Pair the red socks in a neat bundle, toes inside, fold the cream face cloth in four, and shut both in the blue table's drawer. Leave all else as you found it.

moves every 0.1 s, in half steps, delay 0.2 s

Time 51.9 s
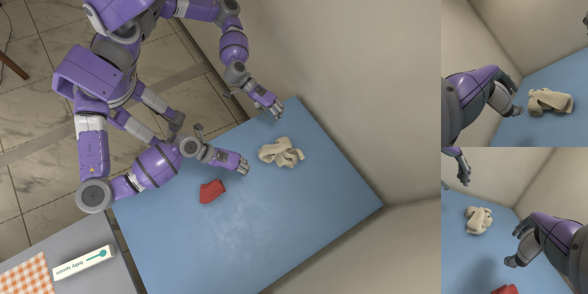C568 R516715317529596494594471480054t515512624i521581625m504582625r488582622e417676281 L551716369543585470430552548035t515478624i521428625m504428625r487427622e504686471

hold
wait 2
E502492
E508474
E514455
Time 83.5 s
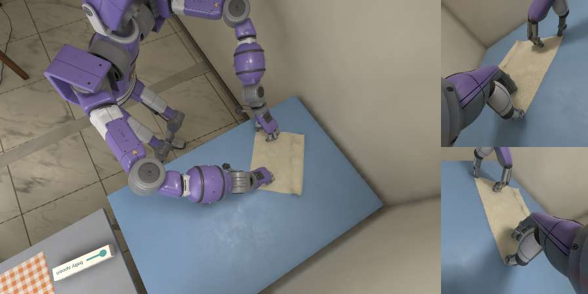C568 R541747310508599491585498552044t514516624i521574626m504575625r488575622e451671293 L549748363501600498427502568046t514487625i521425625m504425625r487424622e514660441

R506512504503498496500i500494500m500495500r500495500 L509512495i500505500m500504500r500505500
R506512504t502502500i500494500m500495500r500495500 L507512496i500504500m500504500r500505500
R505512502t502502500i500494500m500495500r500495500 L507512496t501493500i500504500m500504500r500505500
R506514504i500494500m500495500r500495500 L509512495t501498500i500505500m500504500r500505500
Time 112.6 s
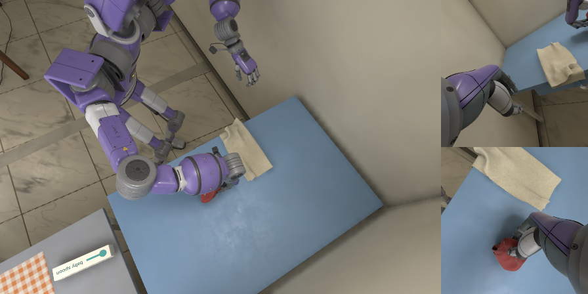C568 R498734304444578471569563535008t515532625i521555626m504555626r487549622e444653287 L526718411507600494424510564031t515476624i521430625m504430625r488429622e493649501

R486410512519500463500t500506499
R486404512520500460500 L500498500499500498500
R483426511518500469500
R492458506510500484500m500498500
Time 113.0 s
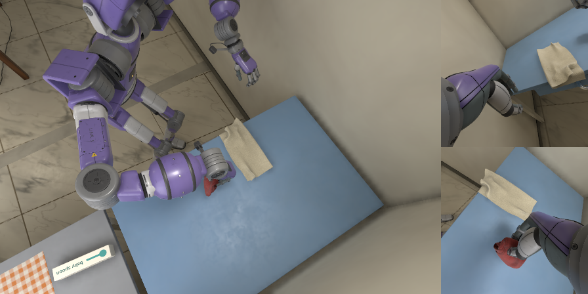C568 R496716307467593483583537542008t515532625i521556626m504555626r487549622e425649280 L526718411507600494424510564031t515476624i521430625m504430625r488429622e493648501

Rt500505499 L502500499
hold
Rr500499500
hold
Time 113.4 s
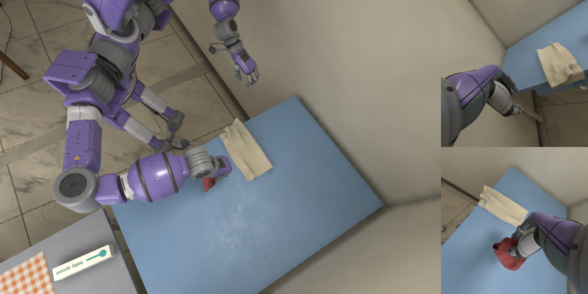C568 R496710308474596487585529543009t515532626i521556626m504556626r487549622e419649278 L526718411508599493424510564031t515476624i521430625m504430625r488429622e493648501

hold
hold
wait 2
B499501498
B494505492
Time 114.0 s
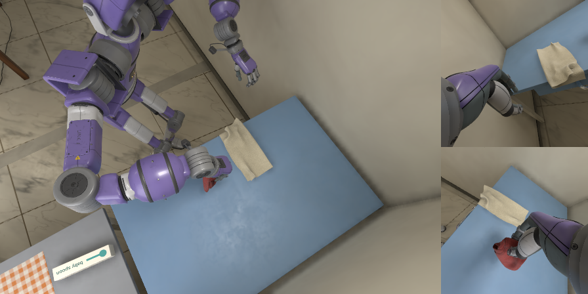C568 R496710308473595487585530543009t515532626i521555626m504556626r487548622e419649279 L526718411508599493424510564031t515476624i521430625m504430625r488429622e493648501

B485511481
B475518469
B466524457
B458530448
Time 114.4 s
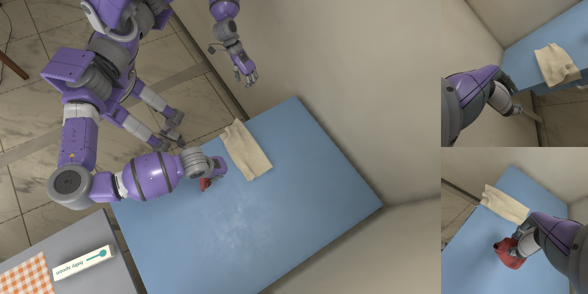C568 R487711309472595488587530539009t515532626i521555626m504556626r487548622e409649284 L522718410507600493427510568031t515476624i521430625m504430625r488429622e493648502

B453535441
B450538437
B450539436
B450538436
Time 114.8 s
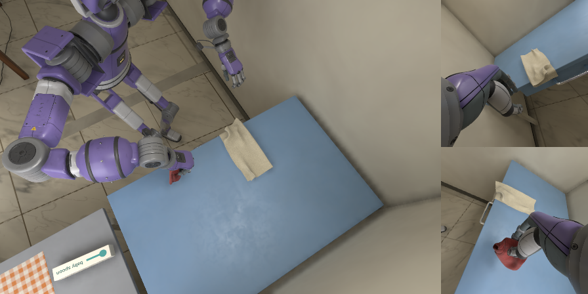C568 R460710315471596492592530526009t515532626i521555626m504556626r487548622e384649298 L510718410506599492438510578031t515476624i521430625m504430625r488429622e494648505

B453536439
B457533445
B463528452
B471522462
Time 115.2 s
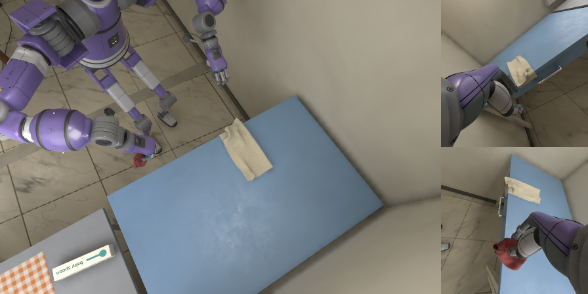C568 R429710328471596497595530509009t514532626i521555626m504556626r487548622e350649325 L495718413505599491453510588031t515476624i521430625m504430625r488429622e497648508

B480514474
B489507486
hold
hold
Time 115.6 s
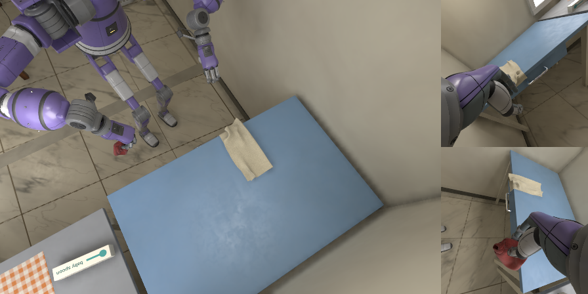C568 R412710338470596500596530499009t514532626i521555626m504556626r487548622e331649347 L486718416504599490462510592031t515476624i521430625m504430625r488429622e499648511

hold
hold
hold
hold
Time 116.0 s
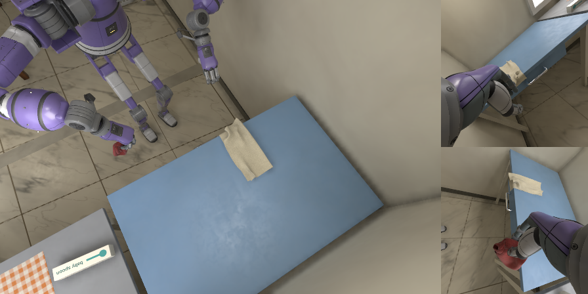C568 R413711337470595501595530499009t514532626i521555626m504556626r487548622e331649346 L487718415504599491462510592031t515476624i521430625m504430625r488429622e499648510

hold
E502503
E513520
E530545
E544564
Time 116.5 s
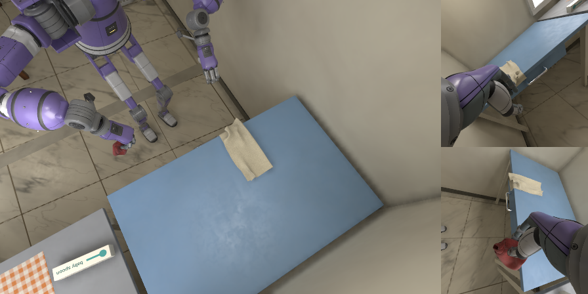C568 R412710338470595500595530499009t514532626i521555626m504556626r487548622e331649346 L487718415504599491462510592031t515476624i521430625m504430625r488429622e499648511

E545564
E531544
hold
hold
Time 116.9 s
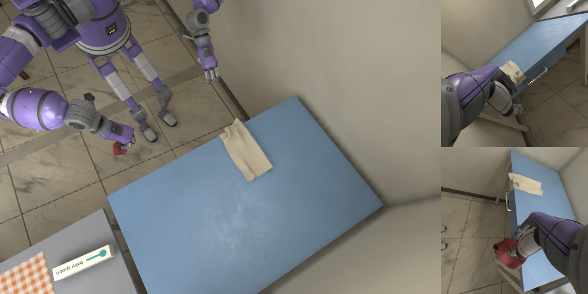C568 R412710338470595500595530499009t514532626i521555626m504556626r487548622e331649346 L487718415504599491462510592031t515476624i521430625m504430625r488429622e499648511

hold
hold
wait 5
L489528467486498494500
L476556433472496488500
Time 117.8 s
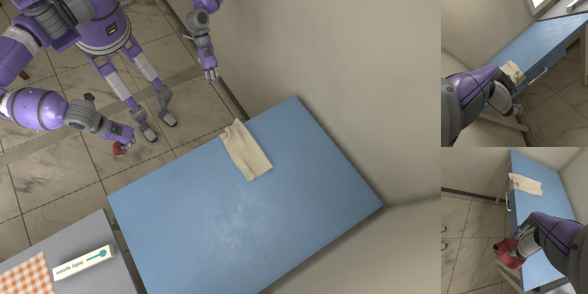C568 R412710338470595500595530499009t514532626i521555626m504556626r487548622e331649346 L487718415504599491462510592031t515476624i521430625m504430625r488429622e499648511

L465572415464496484500
L465570412462496483500
L464570414462498483500e491604413
L464570414462496483500e478606414
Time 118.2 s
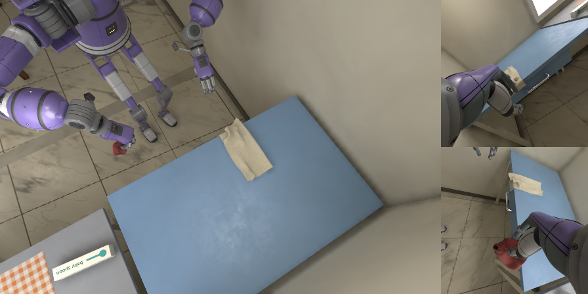C568 R412710338470595500595530499009t514532626i521555626m504556626r487548622e331649346 L482729402513595473462530587031t515476624i521430625m504430625r488429622e501664496

L464570414460496483500e465610418
L467572414461496484500e452610422
L478572423465494483500e442600428
L487576430467490485500e432594432
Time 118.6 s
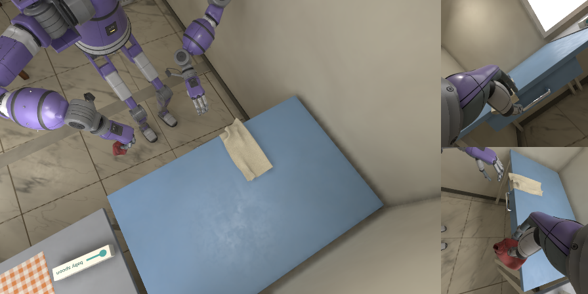C568 R412710338470595500595530499009t514532626i521555626m504556626r487548622e331648346 L477741385523585452464553577031t515476624i521430625m504430625r488429622e497680482

L502578443469486485500e426586438
L513572455474484486500e424574445
L510548472483490491500
L502518490493496495500
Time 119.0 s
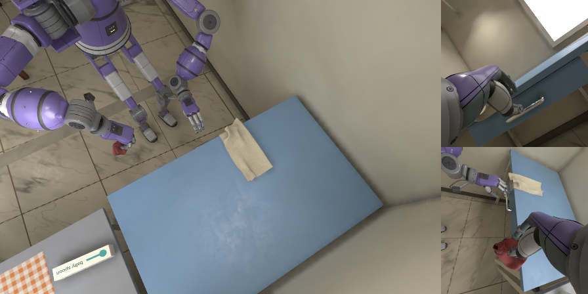C568 R412710338470595500595530499009t514532626i521555626m504556626r487548622e331648346 L475755370535569437467573560031t515476624i521430625m504430625r488429622e484699468

hold
L501500501
hold
hold
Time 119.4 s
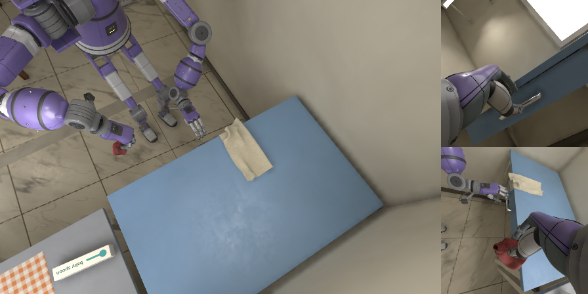C568 R412710338470595500595530499009t514532626i521555626m504556626r487548622e331648346 L476761367541562433467578553031t515476624i521430625m504430625r488429622e477705464

hold
L501500499
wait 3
L511516482
L523534463
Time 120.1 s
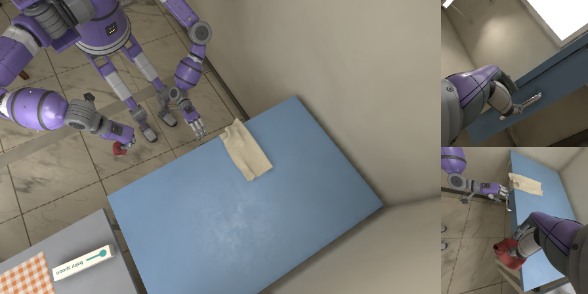C568 R412710338470595500595530499009t514532626i521555626m504556626r487548622e331648346 L476761366541562433467578553031t515476624i521430625m504430625r488429622e477705464

L527544453
L527542456
L517526474
L506510492
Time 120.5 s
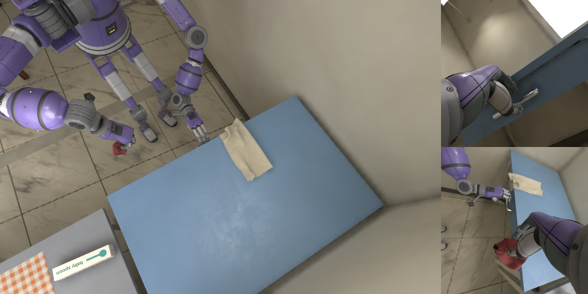C568 R412710338470595500595530499009t514532626i521555626m504556626r487548622e331648346 L480767360541562433468578553031t515476624i521430625m504430625r488429622e472708458

hold
Lt500497500i500502500m500502500r500504500
Lt500495500i500504500m500504500r500506500
Lt500495500i500504500r500506500
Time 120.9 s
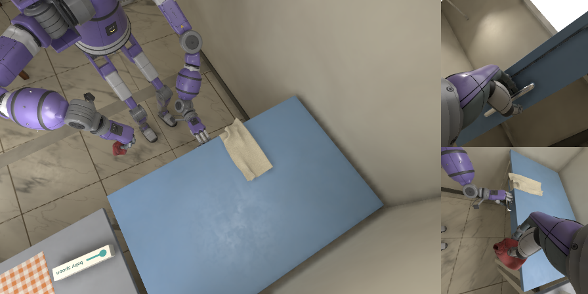C568 R412710338470595500595530499009t514532626i521555626m504556626r487548622e331648346 L482770357541562433467578553031t515476624i521430625m504430625r488429622e467709455

Lt500495500i500504500m500504500r500506500
Lt500496500i500504500m500504500r500506500
Lt500496500i500504500m500504500r500506500
Lt500496500i500505500m500504500r500506500
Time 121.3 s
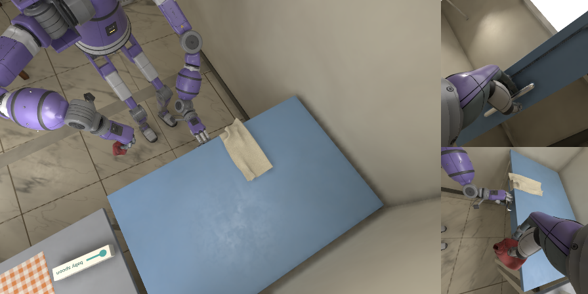C568 R412710338470595500595530499009t514532626i521555626m504556626r487548622e331648346 L482770357541562433467578553022t515471624i521434625m504434625r488436622e467709455

Lt499496500i500505500m500504500r500506500
Lt499496500i500505500m500504500r500506499
Lt500495500i500505500m500504500r500506499
Lt500495500i500505500m500504500
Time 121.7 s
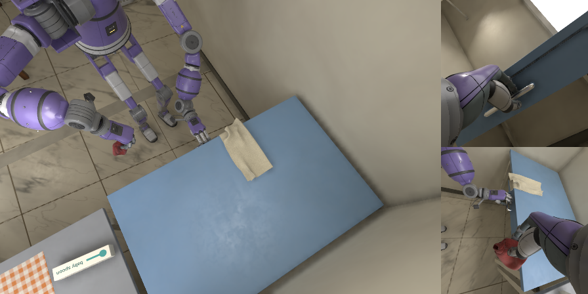C568 R412710338470595500595530499009t514532626i521555626m504556626r487548622e331648346 L482770357541562433467578553011t515466624i521440625m504440625r488443622e467709455

Lt500495500i500505500m500504500r499500500
Lt500500499i500505500m500505500r500499500
Lt500500499i500504500m500505500
Lt501492497i500503498m500500499r500501500
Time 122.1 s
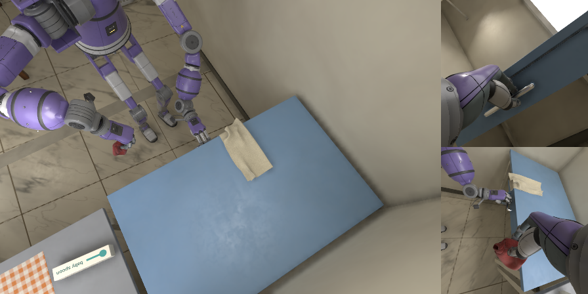C568 R412710338470595500595530499009t514532626i521555626m504556626r487548622e331648346 L482770357541562433467578553002t515462625i521446626m504444625r487448622e467709455

Lt502478493i499510495m500502498r500503499
Lt504468486i499516492m500505496r501504498
Lt504467484i498517492m501507497r501505498
Lt504470484i500518491
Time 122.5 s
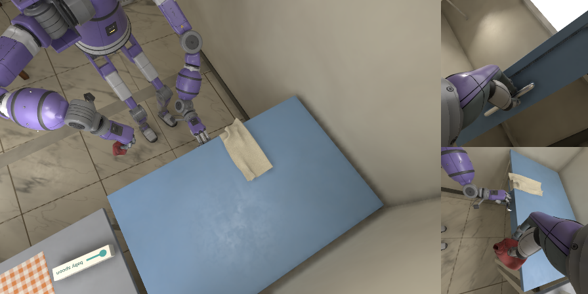C568 R412710338470595501595530499009t514532626i521555626m504556626r487548622e331648346 L482771357541562434467578553000t515459624i521448625m504448624r487448622e467709455

hold
hold
L488494517
L477494537e524498526
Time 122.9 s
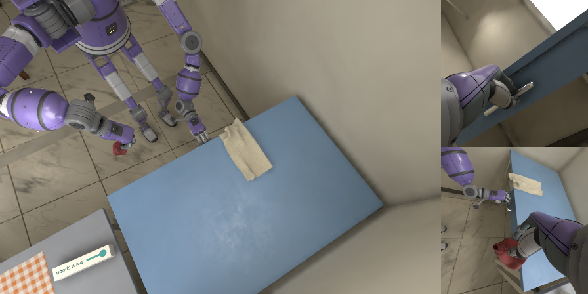C568 R412710338470595501595530499009t514532626i521555626m504556626r487548622e331648346 L483771357541562433467578553000t515457623i521449625m505451623r488449621e467709455

L458494566t504469484e532500547
L443494591e533504562
L435494604e526508569
L434494605e519510567
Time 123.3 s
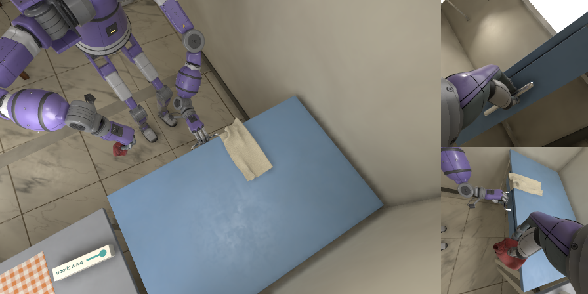C568 R413711337470595501595530499009t514532626i521555626m504556626r487548622e331649346 L479771362541562433467578553000t515457623i520448625m505451623r488448622e470709459

L432494606e514510566
L431494611e507512564
L429494609e502512561
L431494611e495514559
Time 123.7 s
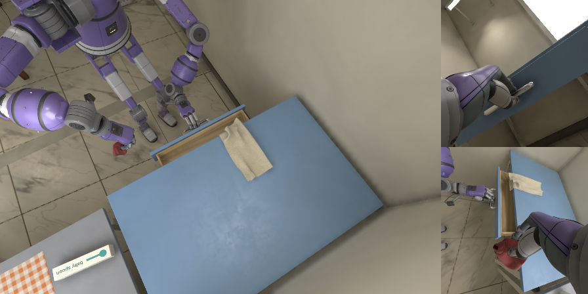C568 R413711337470595501595530499009t514532626i521555626m504556626r487548622e331649346 L465771385541562434467578553000t515457623i520448625m505450623r488448622e474712475

L434494605e492514553
L437494599e490514551
L444494584
L455494569
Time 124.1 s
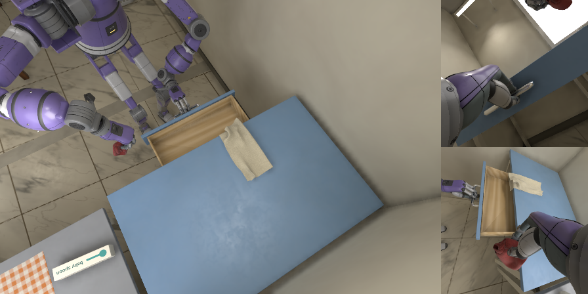C568 R413711337470595501595530499009t514532626i521555626m504556626r487548622e331649346 L453771405541562433467578553000t515457623i520448625m505450623r488448622e473715485

L465494551e486510540
L473494539e487508536
L482494525e492504524
hold
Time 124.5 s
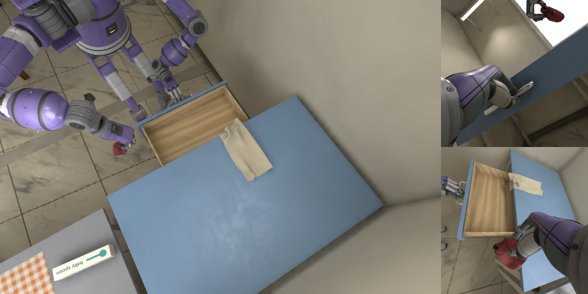C568 R413710338470595501595530499009t514532626i521555626m504556626r487548622e331648346 L446771416541562433467578553000t515457623i520448625m505450623r488448622e470717492

hold
hold
R527524532498488510500 Lt503478490i500513494m500503498r501504498
R554550562497476517500 Lt501493498i500504499m500501500r500501500
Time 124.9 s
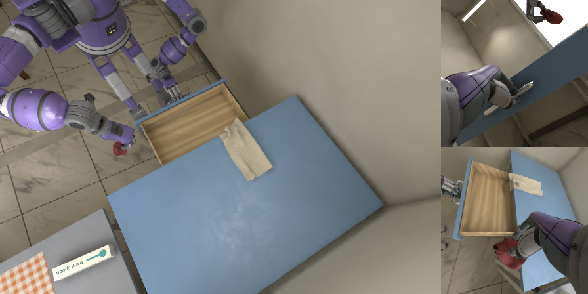C568 R413711338470595501595530499009t514532626i521555626m504556626r487548622e331648346 L445771417541562433468578553000t515457623i520448625m505450623r488448622e470717493

R571564579495470521500 Lt500501500i499500500m500499500r500499500
R568562576495470521500e621508486 L491494508t500501500i499499500m500499500r500499500
R562564573496472520500e625510496 Lt500501499i499499499m500498499r500498499
R560568567496476520500e623516506 Lt500500499i500498499m500498499r500498499
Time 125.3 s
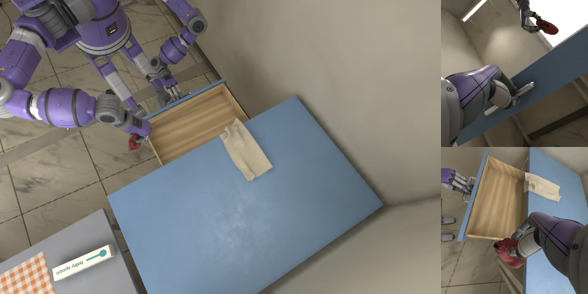C568 R425722351458590491589543516009t515532626i521555626m504555626r487548622e352650343 L445770417541562433467579553000t515461624i520446626m505448624r487446623e470717493

R553574560495482521500 Lt500504499i500494499m500494499r500495500
R546582553493488522500 L495500507t500512500i500487500m500487500r500491499
R541590544493494522500 L491492514t500517500i500485501m499486500r500484499
R535592535494496520500 L486482521t500512501i500490501m499486501r500490499
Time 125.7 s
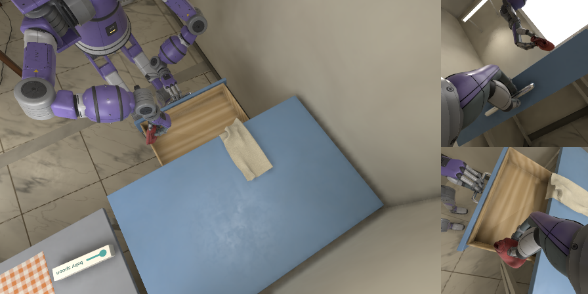C568 R434735362447583483579555526008t515532626i521555626m504555626r487548622e371653344 L445770418541562433467579553006t515464624i520442624m505443624r487441622e470717493

R526592528495498515500e575554540 L485460522504500502500t500505500i501496500m499494501r500494500e509488536
R518586519494500511500 L491436519506502503500m500499501e518478546
R512574510 L501414504507506505500e537462537
R511562506499500501500m500498499 L518406487508506506500t500502500i500497500m500498500r500497500e550450522
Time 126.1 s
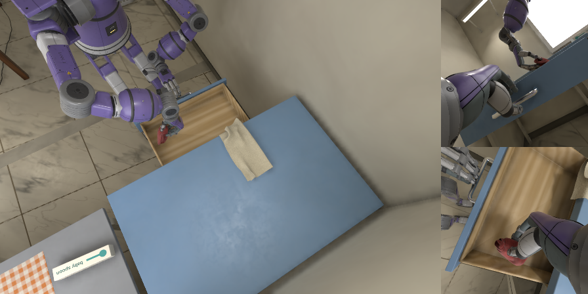C568 R440754369437574478570567525008t515532626i521555626m504555626r487548622e391665352 L442764422541564435467577554033t515477624i521429625m504428625r487429621e471716497

R517542503 L542420478508506506500t500508500i500492500m500492500r500492500e552444515
R524528508 L565440473507504505500t500513500i500487500m500487500r500487500e553438516
R526520511 L587460471m500489500e549436517
R525514509 L602476471e542436519
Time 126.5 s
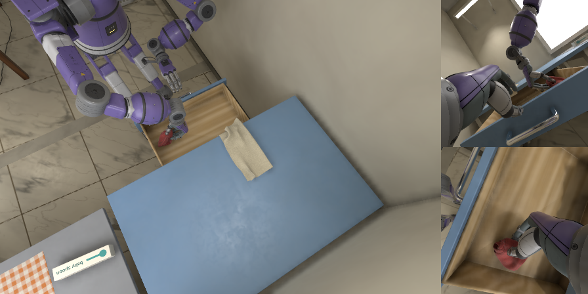C568 R444766371435573478569569524008t515532626i521555626m504555626r487548622e399674359 L450746419535570437466572561047t515484624i521422625m504422625r487421621e483703504

R515510505 L609484470500500500500e536438518
R507502502 L610484469e531440515
L609484470501498501500e524448511
L609486470e518456508
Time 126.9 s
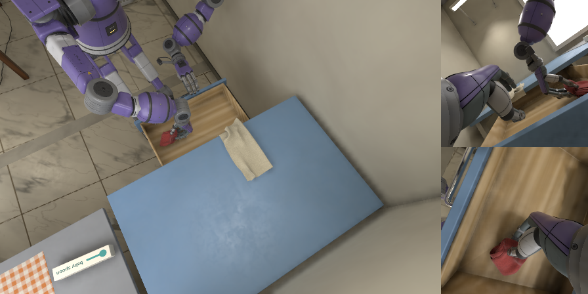C568 R448768372435573478569568524008t515532626i521555626m504555626r487548622e402676362 L469742413535570438466571561059t515490624i521416625m504416625r487416621e489693507

L600490470e514466503
L593490468e512474495
L585496468501498499500e510482488
L575502466e509490481
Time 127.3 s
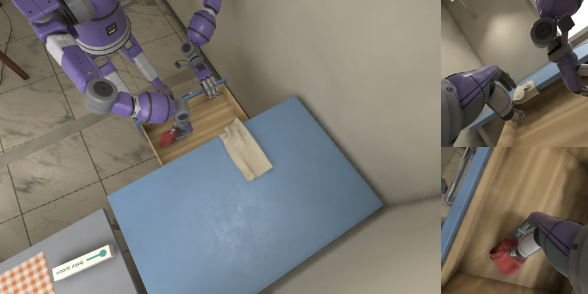C568 R448768372436573477569568524008t515532626i521555626m504555626r487548622e402676362 L493739406534571438465571561059t515490624i521416625m504416625r487416621e494682508

L562506467
L555512465
L544518462
L535522462
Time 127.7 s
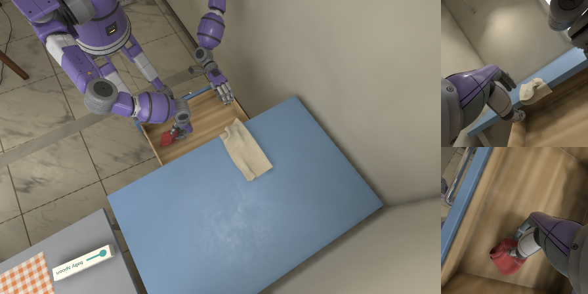C568 R448768372436573477569568524008t515532626i521555626m504555626r487548622e402676362 L506740400535571439465570562059t515490624i521416625m504416625r487416621e495681505

L528524463
L525526463e499514455
L524528461
L521526464
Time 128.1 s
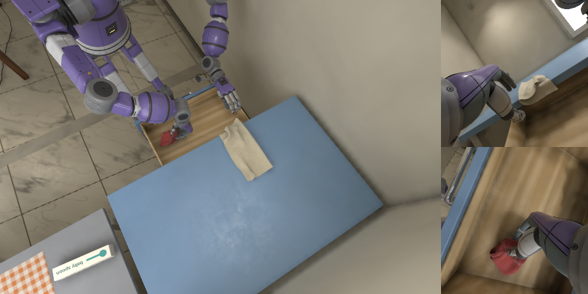C568 R448768372436573477569568524008t515532626i521555626m504555626r487548622e402676362 L513745392535571439465570562059t515490624i521416625m504416625r487416621e495684498

L512518478
hold
hold
hold
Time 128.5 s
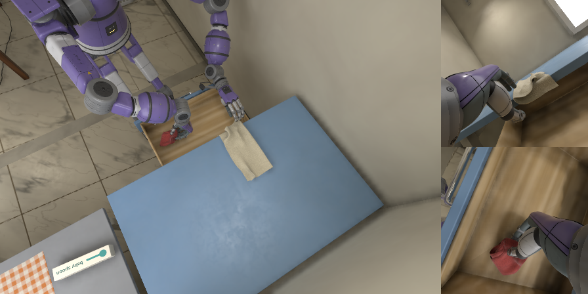C568 R448768372436573477569568524008t515532626i521555626m504555626r487548622e402676362 L517749386535571439465570562059t515490624i521416625m504416625r487416621e494688489

R500498500
R500496500t500502499i500502500m500502500r500505501
R499496499t500496499i500509500m500510500r500514501
R499496499t500492499i500514500m500514499r500517500
R499494499t500492499i500513499m500513499r500517499
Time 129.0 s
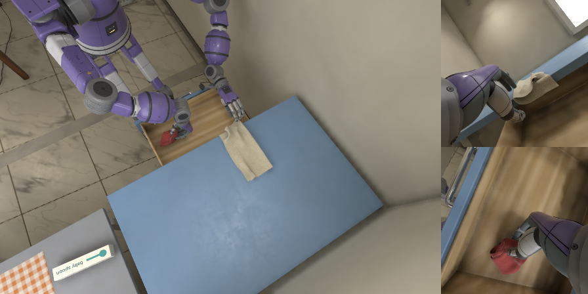C568 R448767372436573477569568524012t515531625i521558626m504558626r487553622e402676362 L517749386535571439465570562059t515490624i521416625m504416625r487416621e494688490

Ri500507499m500507499
R497496500i500503500r500506500
R499496501
R503494500
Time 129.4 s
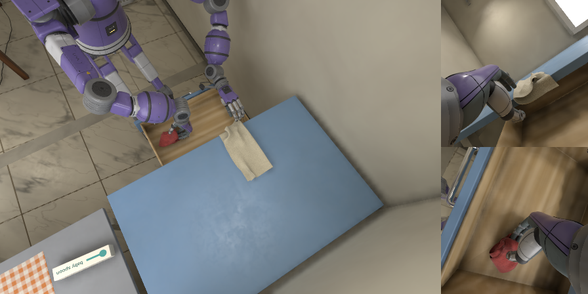C568 R448767372436573477569568524032t515523624i521570625m504571625r487570622e402675361 L517749386535571439465570562059t515490624i521416625m504416625r487416621e494688490

R510496505
R524498508
R535498514
R542486516
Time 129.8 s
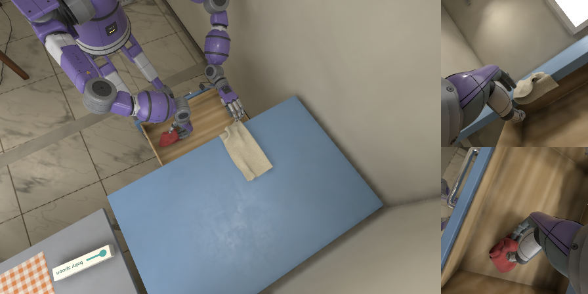C568 R449766372436573477569568524033t515523624i521571626m504571625r487570622e402675361 L517749386535571439465570562059t515490624i521416625m504416625r487416621e494687490

R545472516500500497500t500497500i500502500m500503500r500503500
R543452512499502490500t500492500i500508500m500508500r500509500
R537440507498508483500t500490500i500510500m500510500r500511500
R540442502496516460500t500492500e473448459
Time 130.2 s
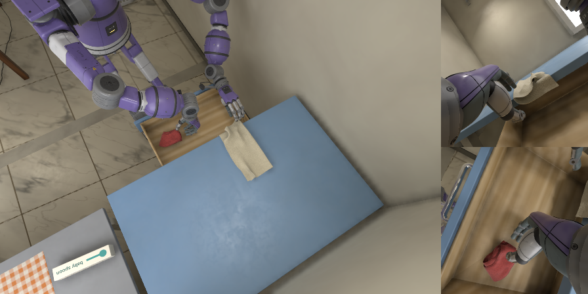C568 R458762376436574478570567524035t515522624i521572626m504572625r487572622e408675366 L517749386535571439465570562059t515490624i521416625m504416625r487416621e494687490

R543456499495522442500
R540464499494526432500
R541468500494528429500
R541476503496526430500
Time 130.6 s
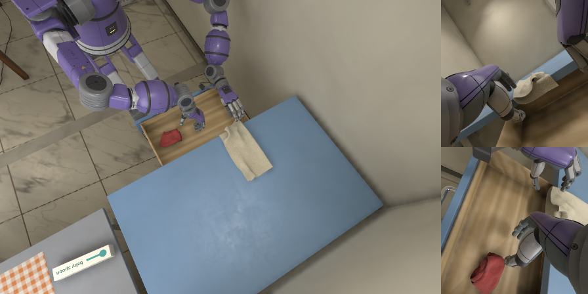C568 R467752376460590481590543512053t515513624i521581626m504581625r487582622e403666360 L517749386535571439465570562059t515490624i521416625m504416625r487416621e494688490

R542482504496526430500
R542488502495526433500
R543494499495526436500
R543502499494526437500
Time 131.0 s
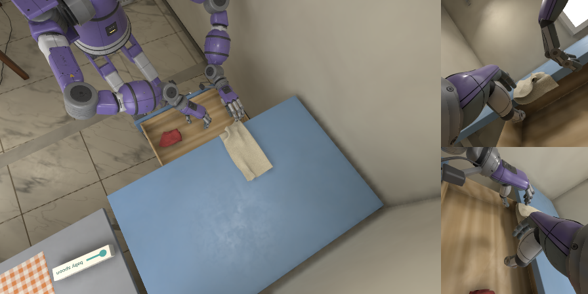C568 R477747377504598481600495493054t515512624i521581626m504581625r487582622e392669353 L517749386535571439465570562059t515490624i521416625m504416625r487416621e494688490

R543508499494524440500
R544514500492524442500e489598553
R544520500494524443500e503592565
R545522502494524443500e515584576
